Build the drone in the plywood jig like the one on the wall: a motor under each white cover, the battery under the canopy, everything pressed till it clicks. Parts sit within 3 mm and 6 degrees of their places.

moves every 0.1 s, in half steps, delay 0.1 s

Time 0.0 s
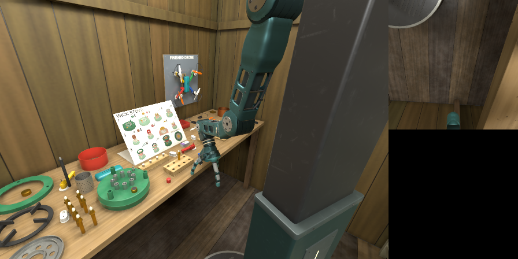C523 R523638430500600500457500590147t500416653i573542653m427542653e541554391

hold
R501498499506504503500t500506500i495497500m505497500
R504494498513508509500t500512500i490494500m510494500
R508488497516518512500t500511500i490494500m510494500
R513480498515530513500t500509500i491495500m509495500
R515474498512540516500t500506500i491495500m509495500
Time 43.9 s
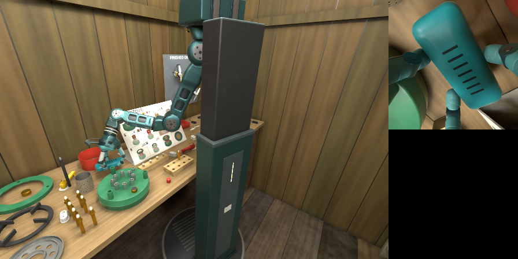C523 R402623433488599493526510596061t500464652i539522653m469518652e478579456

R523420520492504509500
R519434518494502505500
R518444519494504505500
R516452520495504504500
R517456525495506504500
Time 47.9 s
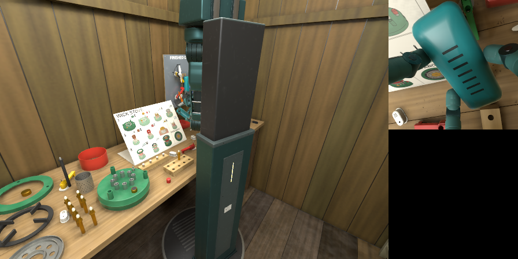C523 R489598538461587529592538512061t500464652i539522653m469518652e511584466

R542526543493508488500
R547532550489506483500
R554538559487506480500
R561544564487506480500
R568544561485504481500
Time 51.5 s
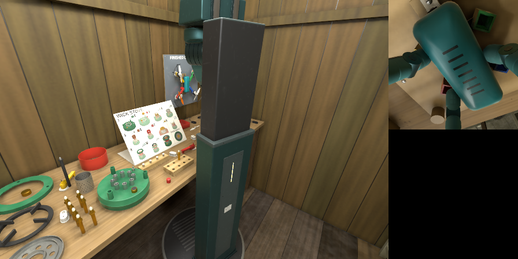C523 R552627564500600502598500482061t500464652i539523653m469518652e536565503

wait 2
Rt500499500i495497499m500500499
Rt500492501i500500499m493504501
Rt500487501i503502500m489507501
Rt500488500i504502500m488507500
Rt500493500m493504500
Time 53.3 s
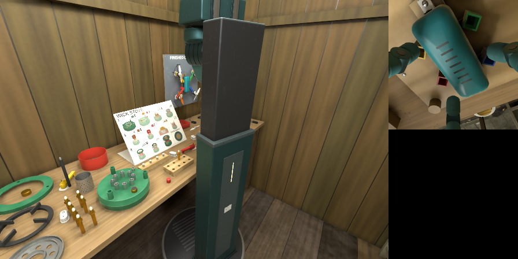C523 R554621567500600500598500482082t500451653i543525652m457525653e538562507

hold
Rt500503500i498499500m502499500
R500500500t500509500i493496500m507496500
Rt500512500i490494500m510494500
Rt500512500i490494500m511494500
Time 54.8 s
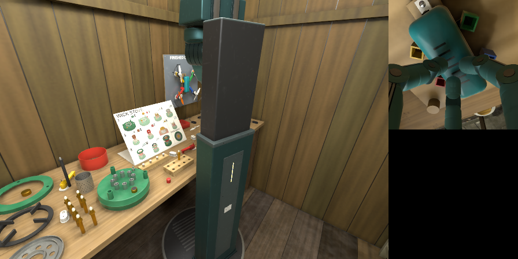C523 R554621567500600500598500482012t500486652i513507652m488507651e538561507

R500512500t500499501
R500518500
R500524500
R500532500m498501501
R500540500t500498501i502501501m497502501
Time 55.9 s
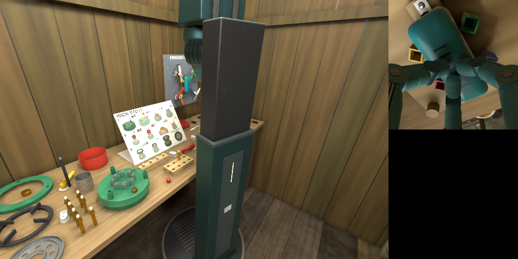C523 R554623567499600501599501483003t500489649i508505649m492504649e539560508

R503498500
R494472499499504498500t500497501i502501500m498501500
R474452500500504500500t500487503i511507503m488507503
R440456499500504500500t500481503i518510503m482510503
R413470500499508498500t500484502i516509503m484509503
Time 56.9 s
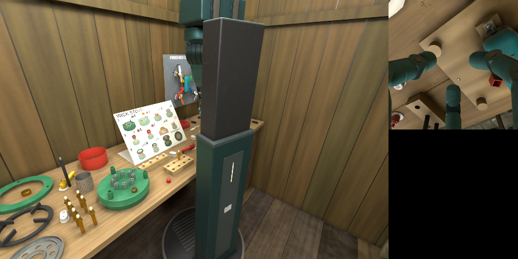C523 R524611568501600500596499473042t500470652i525515653m475515652e522570502

R457494501501502502500
R476496501
R493500501
hold
hold
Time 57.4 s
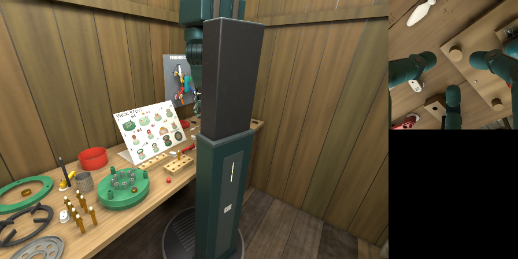C523 R518610568500600500596500472042t500470652i525515653m474515652e520571501

hold
B493500500
B482500500
B469500499
B458500498
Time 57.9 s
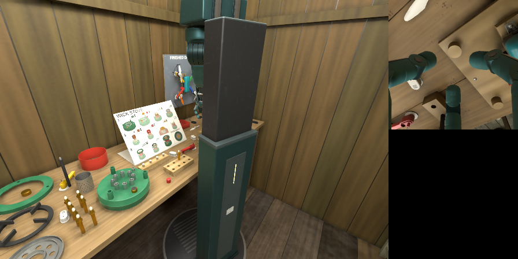C523 R521611563500600500596500472042t500470652i525515653m474515652e524571496

B448500497
B442500497
B439501498
B438501499
B440500501
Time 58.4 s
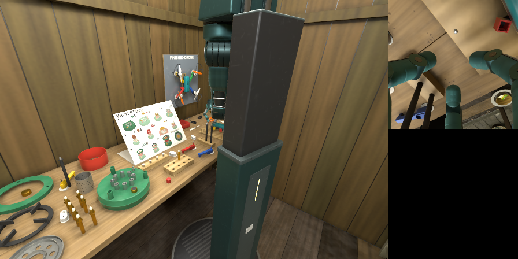C523 R541610537500600500596500472042t500470652i525515653m474515652e542571470

B445500502
B452500500
B461500500
B473500500
B486500500
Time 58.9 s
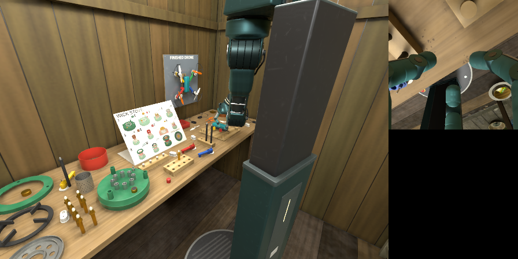C523 R555610516500600500596501472042t500470652i525515653m474515652e556571450

hold
hold
hold
hold
hold
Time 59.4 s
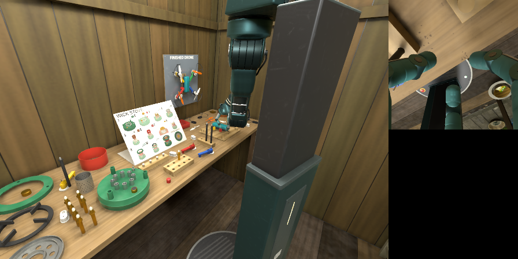C523 R555611516500600500596500472042t500470652i525515653m474515652e557571449

R499486496512500498500 B500500500
R495472494522498498500
R482454484527496499500
R470438472529494498500
R452432456532488498500
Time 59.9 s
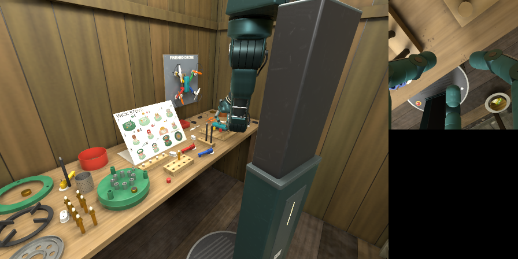C523 R551601513501598519597504475042t500470652i525515653m474515652e554576441

R435434441533482499500
R421450430527478502500
R411470430520474502500
R401500443506470501500
R396528463492466499500
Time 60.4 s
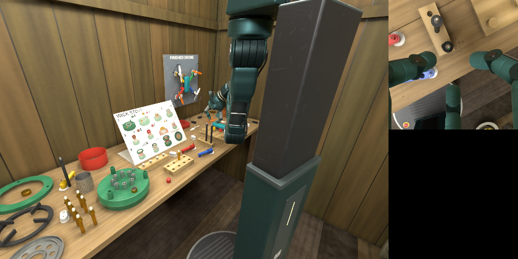C523 R529590497494592540600507498042t500470652i525515653m474515652e547582424

R399554489478468497500
R405572506468474492500
R416582516466478489500
R427588517466482489500
R446586512470486488500
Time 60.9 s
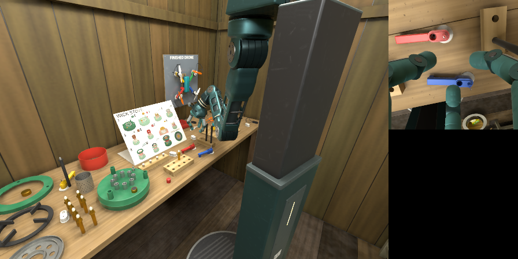C523 R505610496495599512598502520042t500470652i525515653m474515652e538579434

R462578507477492490500
R478564505488496494500
R490550503
R498528501
hold
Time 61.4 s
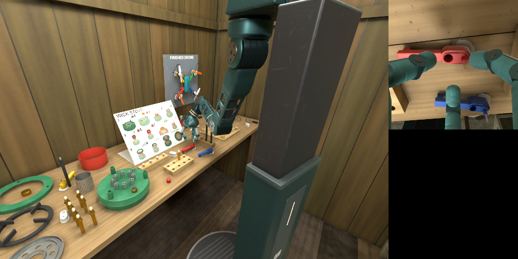C523 R499625497500600500597499524042t500470652i525515653m474515652e535577439

R500500500
hold
R500502500498498501500
R501514502
R504526505
R504536505
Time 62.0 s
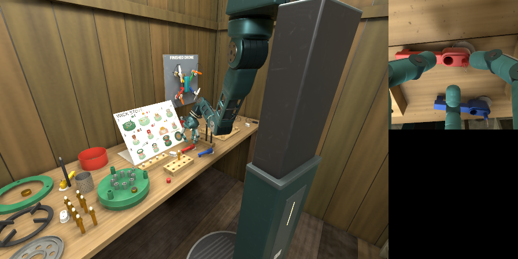C523 R499627497500600500597500525042t500470652i525515653m474515652e535576439

R502540503
R501534502
R502526499
R502514499
hold
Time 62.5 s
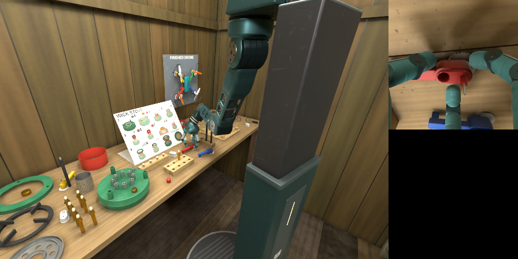C523 R500636498500600500597500525042t500470652i525515653m474515652e535577439

R500500500
Rt500502500i497499500m502499500
Rt500504500i496497500m504498500
Rt500504500
Rt500504500i495497500m504498500
Rt500504500i495497500m504498500
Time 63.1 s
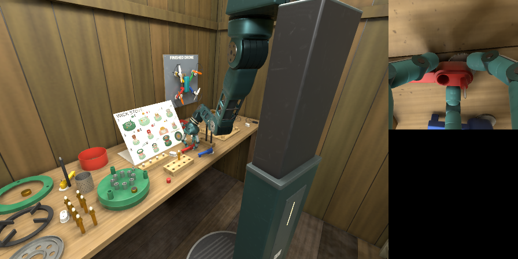C523 R500636498500600500597500525034t500474652i522513653m478513652e535577439

Rt500504500m504498500
Rt500504500i495497500m504498500
Rt500501500i498499499m501499499
Rt500503498i494496497m506497497
Rt500507497i490494494m510494495
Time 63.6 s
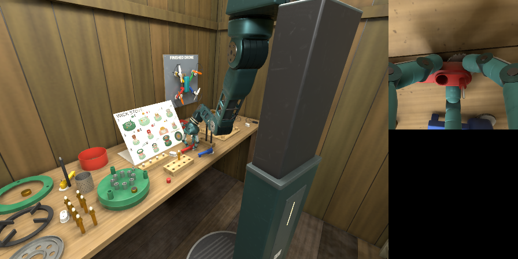C523 R500636498500600500597500525027t500477652i518510653m480512652e535577439

Rt500508497i489493494m511493495
hold
hold
R502480499500502500500
R506460495m512493495
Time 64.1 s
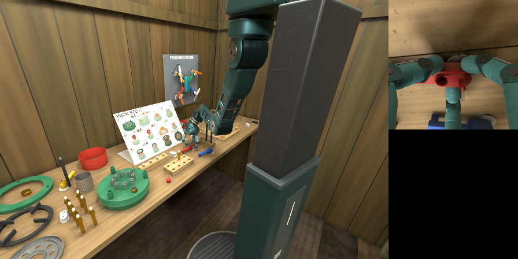C523 R500635498500600500597500524025t500479652i517510652m480511652e535577439

R519448485500508500500i490495496m511493495
R534442473500516500500i491495496
R553442458500524500500t500504498i491496496
R570446447499532498500i491496496
R580456436497538500500i491496496
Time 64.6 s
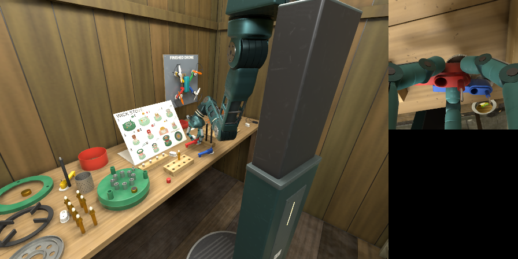C523 R511620489500600500600500506024t500481651i516509652m480512652e541581428

R586466431498544501500i491496496
R589476429499548498500i491497496
R591484428499552498500i491497496
R589488429499556498500i490497496
R587490433499558498500i490497496m512493494
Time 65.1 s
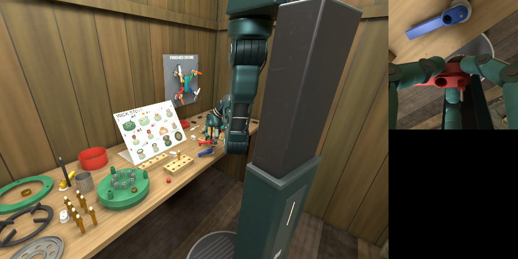C523 R536613470499600500592501461024t500481651i516509652m480512652e545585404

R581492438499558498500i490498496
R572492445499554498500i490498496
R561492454499548498500i490498496
R550496463499542498500i490498496
R539498472498534497500i490498496m513493494
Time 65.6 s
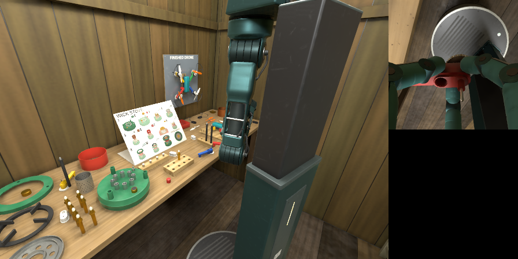C523 R554610456499600501563501423024t500481651i516509652m480512652e538583390

R528498478499526498500i490499496m513493494
R516498488499514498500i490499496m513493494
Rt500503499i490499496m513493494
Ri490499496m513493494
Ri490499496m513493494
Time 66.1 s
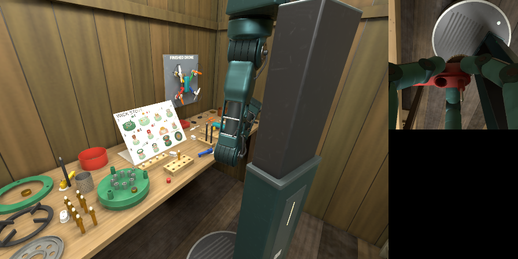C523 R558610453500600500554500416024t500481651i516509652m480512652e535583389

Ri490499497m513493494 B500500501
Ri490500497m513493494 B505500508
Ri490500497m513493494 B513500522
Ri490500496m513493494 B521501538
Ri490500496m513493494 B529501552
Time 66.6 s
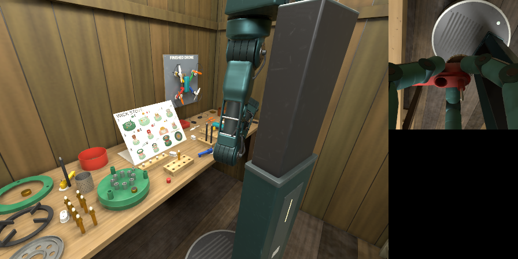C523 R551610456500600500559500419024t500481651i516509652m480512652e532583391

Rt499503499i490500496m513493494 B535502561
Rt499503499i490500497m513493494 B538502568
Rt499503499i490500497m513493494 B539503570
Rt499503499i490500497m513493494 B539503568
Rt499503499i490500497m513493494 B536502562
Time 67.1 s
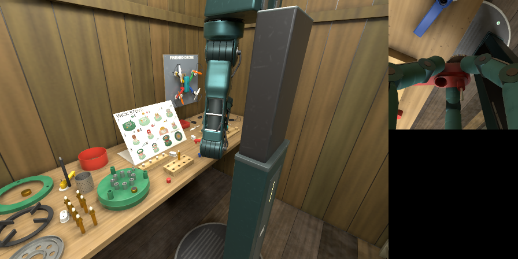C523 R520610468500600499577500437024t500480651i516509652m480512652e518583400

Rt499503499i490500497m514493494 B531502553
Ri490500496m514493493 B524501543
Ri490500496m514493493 B516501528
Rt499503498i490500496m514493493 B508500512
Rt499503499i490500497m513493494 B508500497
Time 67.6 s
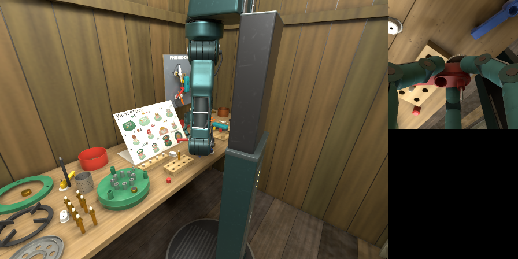C523 R501610471501600499585499448024t500480651i516509652m480512652e510583404

Rt499503499i490500497m513493494 B519500485
Rt499503499i490500497m513493494 B534500474
R491502506t499503499i490500496m513494494 B547499465
Rt499503499i490500496m513494494 B553498459
R495502506t499503499i490500496m514494494 B554498459
